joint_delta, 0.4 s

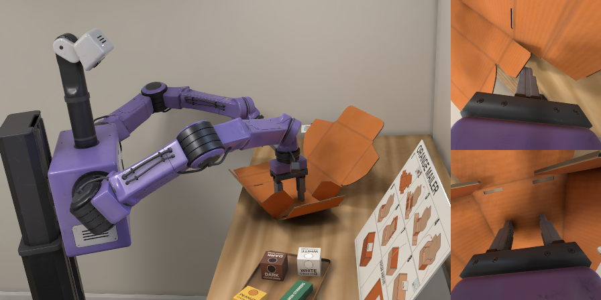R joints 120 12 51 70 -24 -89 -29, 583 -79 15, 0 0 -100, -99 -12 0, 55. L joints 110 50 70 96 -74 -48 77, 645 163 47, 57 -40 -72, -11 83 -55, 0. Torso joints 567. Base. Camera 203 -1481 742, 14 92 -36, 98 -18 -10

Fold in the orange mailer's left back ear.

R488497497500494511497501 L568338472462561344622500 T499 B500500499
